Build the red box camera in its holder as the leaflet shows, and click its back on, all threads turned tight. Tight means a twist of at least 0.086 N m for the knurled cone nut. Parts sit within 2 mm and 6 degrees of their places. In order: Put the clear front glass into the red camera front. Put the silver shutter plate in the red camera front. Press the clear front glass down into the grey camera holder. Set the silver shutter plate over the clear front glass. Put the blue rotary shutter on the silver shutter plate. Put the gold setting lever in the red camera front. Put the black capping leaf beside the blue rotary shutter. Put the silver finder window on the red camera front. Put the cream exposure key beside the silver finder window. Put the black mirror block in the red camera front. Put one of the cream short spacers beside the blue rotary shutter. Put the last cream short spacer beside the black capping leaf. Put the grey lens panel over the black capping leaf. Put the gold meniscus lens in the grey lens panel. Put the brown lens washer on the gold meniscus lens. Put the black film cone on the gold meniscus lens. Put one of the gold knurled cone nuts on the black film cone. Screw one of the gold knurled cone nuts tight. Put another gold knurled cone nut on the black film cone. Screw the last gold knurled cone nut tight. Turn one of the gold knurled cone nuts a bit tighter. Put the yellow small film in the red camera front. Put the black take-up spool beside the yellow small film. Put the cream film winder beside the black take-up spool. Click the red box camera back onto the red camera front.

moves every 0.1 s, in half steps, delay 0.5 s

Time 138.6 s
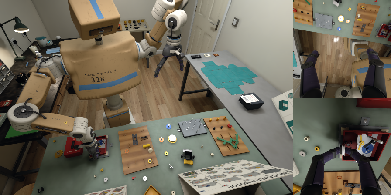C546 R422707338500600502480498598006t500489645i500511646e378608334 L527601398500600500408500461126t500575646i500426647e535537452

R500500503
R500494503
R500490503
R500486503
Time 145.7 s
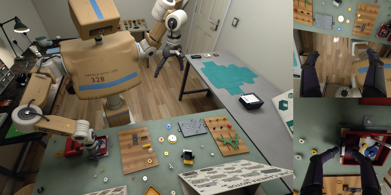C546 R422712339500600501480499598016t500483646i500516647e379611334 L527601397500600500408500461126t500575646i500426647e535537452

R500442503
R500424503
R498426501
R498442501501502502500
R498468501
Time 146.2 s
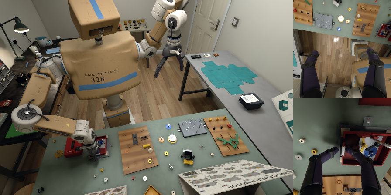C546 R422711339500600501480499598019t500482646i500518647e378610334 L527601397500600500408500461126t500575646i500426647e535537452

hold
R498496501
hold
hold
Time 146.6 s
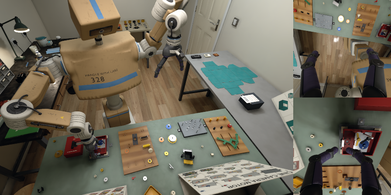C546 R422698339500600501480499598020t500481646i500518647e376601333 L527601397500600500408500461126t500575646i500426647e535537452

B501507507
B501520518
B502534531
B503546542
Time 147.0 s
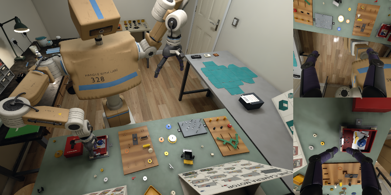C546 R422694338500600501481499598020t500481646i500518647e376599333 L527601397500600500408500461126t500575646i500426647e535537452

B503554549
B503560554
B502561556
B502559554
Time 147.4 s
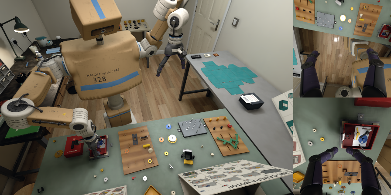C546 R430694339500600502478498597020t500481646i500518647e382599333 L531600402501600501409501458126t500575646i500426647e538537456

B502554549
B502543539
B502532529
B502517516
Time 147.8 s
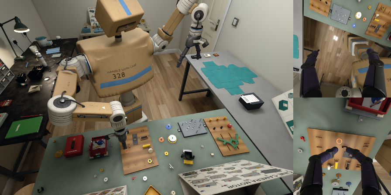C546 R468694350499600501463498593020t500481646i500518647e418599335 L560601426500600500417500445126t500575646i500426647e555537479

B503506507
B507504508
B515508514
B523512522
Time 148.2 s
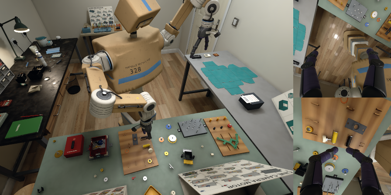C546 R498694363499600501451498587020t500481646i500518647e452599342 L580601452499600500425499434126t500575646i500426647e569537504

B529515528
B534518534
B539522539
B541523541
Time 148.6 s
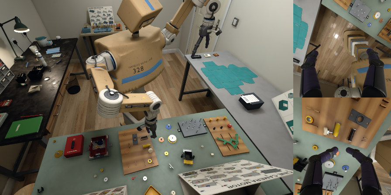C546 R504694364499600501449499586020t500481646i500518647e461599343 L582600454500600500427501432126t500575646i500426647e572536508

B542524543
B542524543
B540523540
B537521537
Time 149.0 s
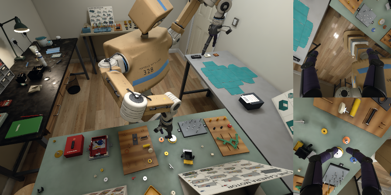C546 R528694362499600501441498581020t500481646i500518647e484599338 L598601459500600500433500426126t500575646i500426647e581537512

B532518533
B527515527
B520511520
B512506512
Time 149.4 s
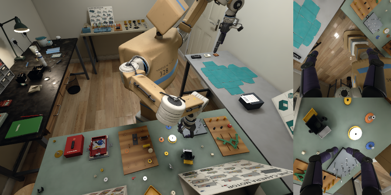C546 R560694363499600501432498573020t500481646i500518647e519599334 L617601468500600500443500418126t500575646i500426647e593537519

hold
hold
hold
hold
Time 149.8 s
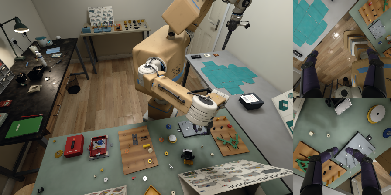C546 R582694367498600501425498566020t500481646i500518647e546599334 L630601477500600500450500413126t500575646i500426647e602537525

hold
hold
hold
hold
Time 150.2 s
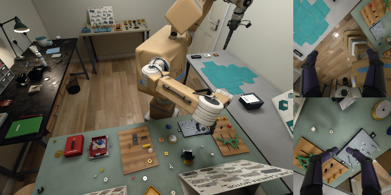C546 R585694367499600501424499565020t500481646i500518647e552599334 L631601478500600500452500412126t500575646i500426647e603536526

R502498490500518500500t500497500i500503500
R510500481500540500500
R517500470499562498500
R519500463499578498500
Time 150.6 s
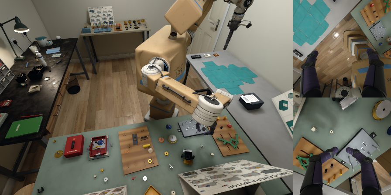C546 R585694367499600501424498565020t500481646i500518647e552599334 L631601478500600500452500413126t500575646i500426647e604537526

R521500459499586498500
R521502459497586500500e501504502
R523504458497588500500e507498505
R524504460499586498500e505504503
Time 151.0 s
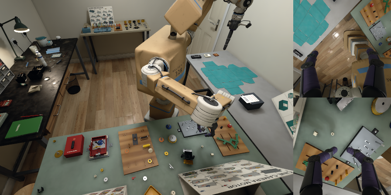C546 R587694364499600501438498579024t500479646i500520647e551600333 L631601478500600500452500413126t500575646i500426647e604537526

R524510460499584498500e504516505
R523516458499586498500e509522508
R521526459499586498500
R521530462499582498500
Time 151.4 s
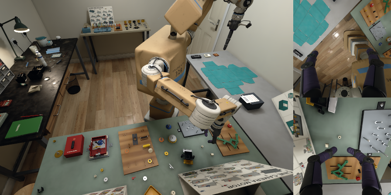C546 R592695355499600500496500600026t500478646i500521647e550602332 L631601478500600500452500412126t500575646i500426647e604536526

R517528468499568498500
R512520477499548498500
R505510491499524498500
hold
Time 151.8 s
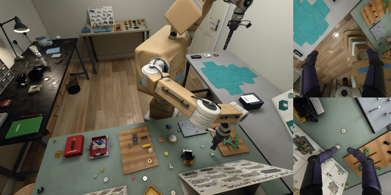C546 R597698346499600500556500583026t500478646i500521647e551604333 L631601478500600500452500412126t500575646i500426647e604537526

R498498501499502498500
hold
R496496501
hold
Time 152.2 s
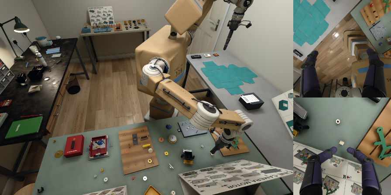C546 R601704340499600501586500551026t500478646i500521647e553610336 L631601478500600500452500413126t500575646i500426647e604537526

hold
hold
hold
hold
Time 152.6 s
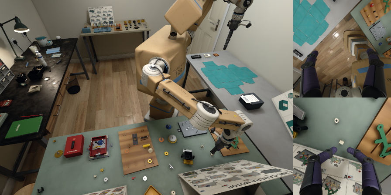C546 R601704340500600500587500549026t500478646i500521647e553611336 L631601478500600500452500413126t500575646i500426647e604537526

R500498503
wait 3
R496496501500482500500
R496498501500464500500
R497500503500444500500
R497500503500430500500
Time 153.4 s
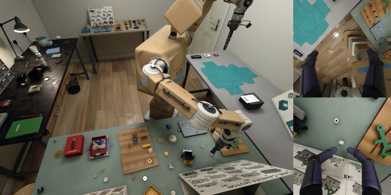C546 R601704340500600500587500549026t500478646i500521647e553611336 L631601478500600500452500413126t500575646i500426647e604537526

R497498503500420500500
R496500501500418500500
R496500501500418500500e508484506
R497500503500420500500
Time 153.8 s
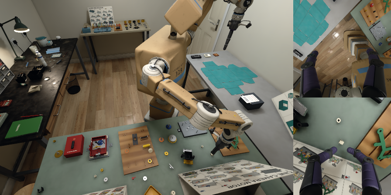C546 R601704340500600500580500560026t500478646i500521647e553610336 L631601478500600500452500413126t500575646i500426647e604537526

R497500503500418500500
R497500500500418500500
R496500501500418500500
R497500503499420498500
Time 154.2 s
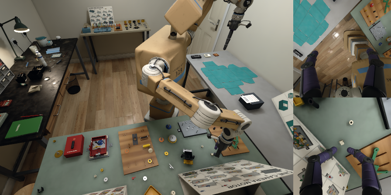C546 R601705340500600500537500593026t500478646i500521647e554608336 L631601478500600500452500413126t500575646i500426647e604537526

R497500503499418498500e503498503
R496500501500418500500
R496500501500420500500e501506502
R498500501500418500500
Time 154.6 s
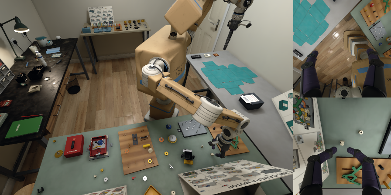C546 R601706341500600500478500597026t500478646i500521647e555605337 L631601478500600500452500413126t500575646i500426647e604537526

R496500501500418500500e500512500
R496500501500424500500
R496500501500440500500
R498498501500456500500e501504504
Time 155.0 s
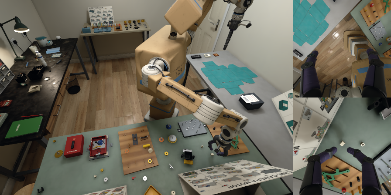C546 R600706341500600500427500568026t500478646i500521647e556603338 L631601478500600500452500413126t500575646i500426647e604537526

R496498501500476500500
hold
R498498501
hold
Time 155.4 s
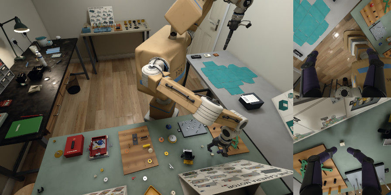C546 R600707341500600500401500517026t500478646i500521647e555605337 L631601478500600500452500413126t500575646i500426647e604537526

hold
R497510500
R497524500500498500500
R497532500
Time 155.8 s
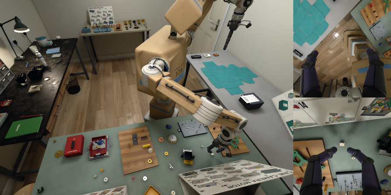C546 R600707341500600500400500495026t500478646i500521647e555605337 L631601478500600500452500413126t500575646i500426647e604537526

R498530501
R498524501499500498500
R498518501
R497508500
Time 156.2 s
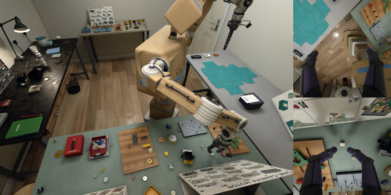C546 R600708341500600500400500496026t500478646i500521647e556606338 L631601478500600500452500413126t500575646i500426647e604537526

hold
hold
Rt500504500i500495500
hold
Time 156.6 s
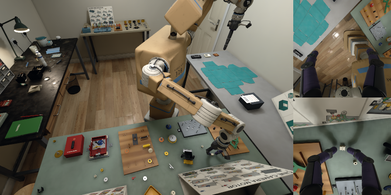C546 R600715341500600500400500495026t500478646i500521647e557610340 L631601478500600500452500413126t500575646i500426647e604537526

Rt500504500i500495500
Rt500504500i500495500
Rt500504500i500495500
Rt500504500i500495500
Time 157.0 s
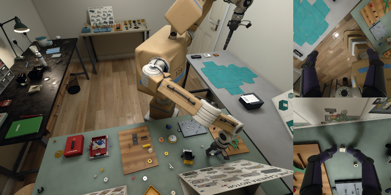C546 R600716341500600500400500495025t500479646i500521647e557611340 L631601478500600500452500413126t500575646i500426647e604537526

Rt500504499i500493497
Rt500513494i500478489
Rt500522488i500466479
Rt500525486i500464477
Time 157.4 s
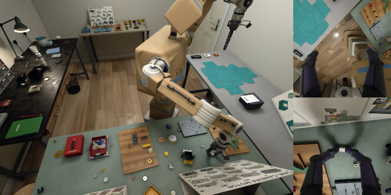C546 R600716341500600500400500495014t500484646i500515647e557611340 L631601478500600500452500413126t500575646i500426647e604537526

Ri500464478
hold
hold
R497492500
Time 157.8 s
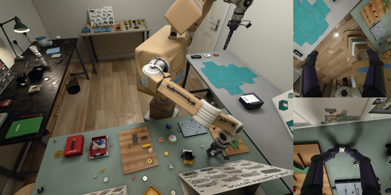C546 R600716341500600500400500495010t500486646i500512646e557611340 L631601478500600500452500413126t500575646i500426647e604537526

R497484500
R497472503
R497464503
R498462501
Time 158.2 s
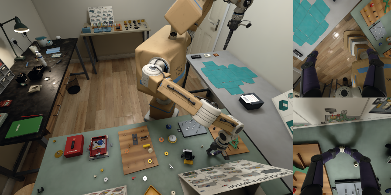C546 R600716341500600500400500495009t500487645i500512646e557611340 L631601478500600500452500413126t500575646i500426647e604537526

R497468500
R497480500
hold
hold
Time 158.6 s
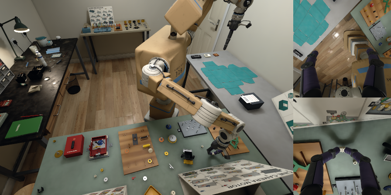C546 R600713341500600500400500495009t500487645i500512646e556609339 L631601478500600500452500413126t500575646i500426647e604537526

hold
R488478502
R474458503
R450438502
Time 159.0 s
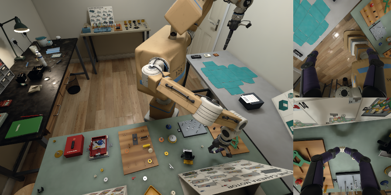C546 R600707341500600500400500495009t500487645i500512646e555605337 L631601478500600500452500413126t500575646i500426647e604537526

R430432503
R409442503
R402464503
R417478503
R443488503
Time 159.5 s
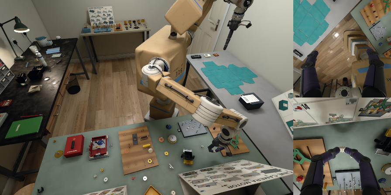C546 R598703341500600500400500495009t500487645i500512646e553602335 L631601478500600500452500413126t500575646i500426647e604537526

R470494501
hold
R497496503
hold
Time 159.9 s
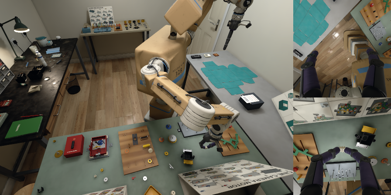C546 R581692341501600499400501495009t500487645i500512646e538594324 L631601478500600500452500412126t500575646i500426647e604537526

hold
B494497496
B482492489
B469487481
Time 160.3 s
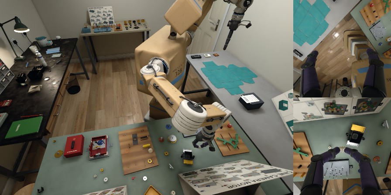C546 R574691342501600500400501495009t500487645i500512646e532593321 L631601477500600500452500412126t500575646i500426647e604537526

B458483473
B449480468
B445478465
B442477463
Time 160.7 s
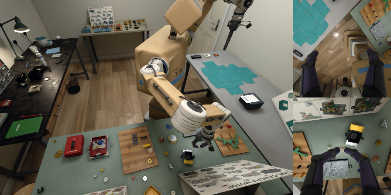C546 R572691341500600500400500496009t500487645i500512646e531593321 L630601477499600500451500413126t500575646i500426647e603537526

B443478464
B447479467
B456482472
B467486479
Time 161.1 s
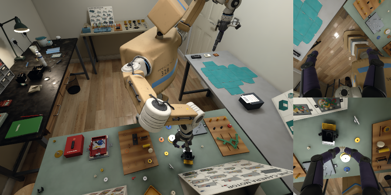C546 R541691342500600500400500504009t500487645i500512646e503593324 L610600472500600500444500417126t500575646i500426647e590537524

B479491487
R504498502 B491495494
B496492494
B496483489
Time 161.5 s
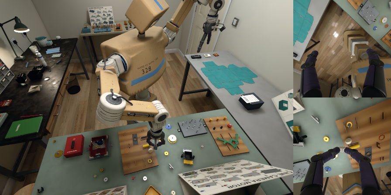C546 R506691344501600500401501514009t500487645i500512646e466593331 L587601467500600500436500423126t500575646i500426647e573537520

B493472483
B490463477
B488455471
B486449467
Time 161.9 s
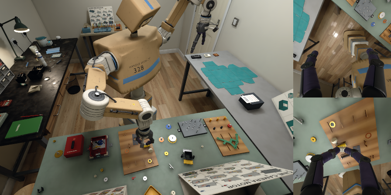C546 R494691346500600500401500517009t500487645i500512646e450593336 L580601466500600500433500426126t500575646i500426647e565537519

B485446466
B485447466
B486451468
B487455471
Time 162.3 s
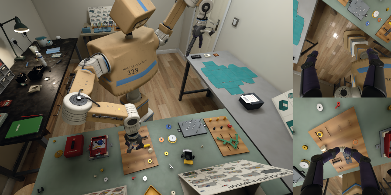C546 R476691338500600500403500523009t500487645i500512646e434593331 L569601453500600500429500429126t500575646i500426647e558536509

B489463476
B492472482
B495483489
hold
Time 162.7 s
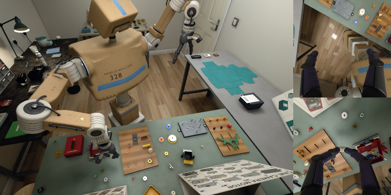C546 R444691327500600500405500532009t500487645i500512646e402593324 L548601431500600500422500437126t500575646i500426647e543537489

hold
hold
hold
hold
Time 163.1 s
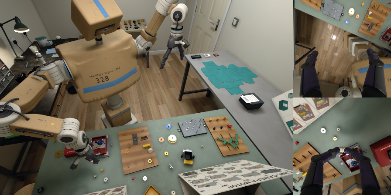C546 R422691321501600500408501538009t500487645i500512646e379593321 L532601419500600500419500442126t500575646i500426647e530537476

R492500512500518500500
R489504525500540500500 L500498503
R484508537500562500500
R480510545500576500500
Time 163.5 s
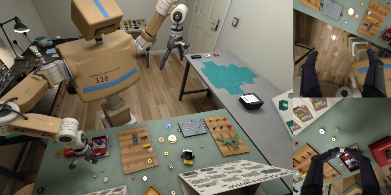C546 R422691321500600500408500539009t500487645i500512646e376593321 L533601419500600500418500442126t500575646i500426647e529537474

R478512549501584502500
R477514547503584500500
R481528539503572500500e497524500
R486544530501552502500e504530499
